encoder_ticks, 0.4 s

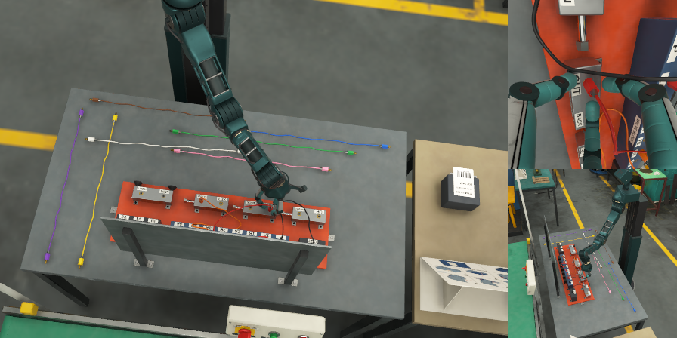R joints -38 46 56 24 -102 71, 522 354 74, 33 -3 -94, 81 -50 30, 33, tips 0 -30 154, 19 11 152, -20 11 152. Torso joints 720. Base. Camera 1169 254 1927, -39 1 -92, -11 99 6
1621,2574,2680,2324,882,2850,33,0,-30,154,19,11,152,-20,11,152,720,0,0,2048

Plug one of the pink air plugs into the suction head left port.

1604,2511,2952,2344,766,2925,31,0,-24,153,20,11,152,-20,12,152,720,0,0,2048
